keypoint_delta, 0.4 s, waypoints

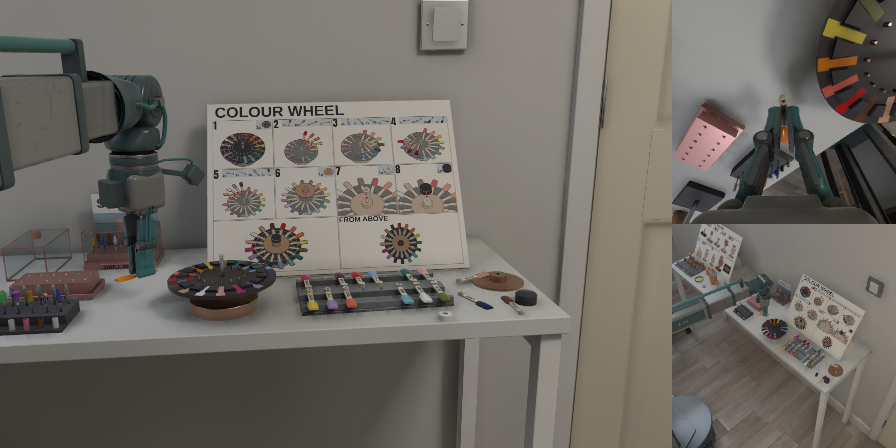R -279 268 818, -2 100 -1, 74 1 -67, 6. Base. Camera 323, 0 25 97, 100 1 0

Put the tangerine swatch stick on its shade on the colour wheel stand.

R541470502508501507468500499
